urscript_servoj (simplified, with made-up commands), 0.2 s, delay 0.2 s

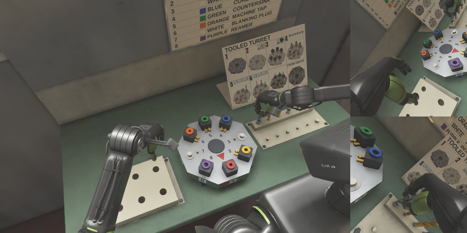R joints 88 56 -95 124 -132 64 -116, 474 -159 108, 8 2 -100, 96 26 8, 9, tips 15 32 125, 24 56 125, 6 57 126, -10 40 66, -21 39 59. L joints 121 85 -91 121 103 -77 8, 380 313 276, 0 0 -100, -86 51 0, 58, tips 15 -10 125, 24 -83 126, 6 -83 125, -10 -40 66, -21 -40 59. Torso joints 467. Base. Camera -42 339 929, 61 -15 -78, -34 -93 -10
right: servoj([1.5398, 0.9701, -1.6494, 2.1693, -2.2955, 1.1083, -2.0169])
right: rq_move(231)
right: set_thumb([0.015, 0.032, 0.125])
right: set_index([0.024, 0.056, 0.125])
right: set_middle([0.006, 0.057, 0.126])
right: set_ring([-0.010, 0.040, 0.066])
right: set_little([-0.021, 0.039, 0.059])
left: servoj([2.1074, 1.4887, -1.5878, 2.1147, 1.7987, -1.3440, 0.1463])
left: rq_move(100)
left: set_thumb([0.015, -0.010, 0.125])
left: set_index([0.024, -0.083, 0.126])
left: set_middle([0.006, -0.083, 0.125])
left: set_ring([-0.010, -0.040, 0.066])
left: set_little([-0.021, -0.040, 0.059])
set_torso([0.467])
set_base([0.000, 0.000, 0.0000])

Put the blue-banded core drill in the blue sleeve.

right: servoj([1.5950, 0.9726, -1.6156, 2.1768, -2.2126, 1.1469, -2.0473])
right: rq_move(255)
right: set_thumb([0.016, 0.043, 0.122])
right: set_index([0.023, 0.052, 0.124])
right: set_middle([0.006, 0.054, 0.124])
right: set_ring([-0.010, 0.040, 0.061])
right: set_little([-0.021, 0.039, 0.056])
left: servoj([2.1080, 1.4899, -1.5873, 2.1160, 1.7991, -1.3447, 0.1464])
left: rq_move(101)
left: set_index([0.024, -0.084, 0.126])
left: set_middle([0.006, -0.084, 0.125])
left: set_little([-0.022, -0.040, 0.058])
set_base([0.000, 0.000, 0.0002])
